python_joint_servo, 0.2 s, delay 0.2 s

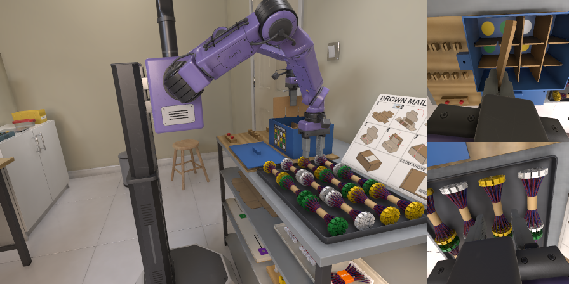R joints 127 28 25 100 -41 -54 -36, 510 -233 82, 0 0 -100, 100 -1 0, 44. L joints 129 -4 24 64 6 -80 34, 604 83 220, 0 0 -100, -23 -97 0, 6. Torso joints 757. Base. Camera -6 -997 407, 18 94 -29, 97 -21 -7
right.servo_j([2.216, 0.491, 0.440, 1.748, -0.718, -0.950, -0.637])
right.gripper.move(0.044)
left.servo_j([2.247, -0.076, 0.417, 1.117, 0.099, -1.391, 0.601])
left.gripper.move(0.006)
torso.move(0.757)
base.move(0.000, 0.000, 0.000)

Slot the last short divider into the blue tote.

right.servo_j([2.214, 0.491, 0.441, 1.746, -0.717, -0.951, -0.637])
left.servo_j([2.214, -0.094, 0.395, 1.108, 0.092, -1.355, 0.628])
left.gripper.move(0.000)
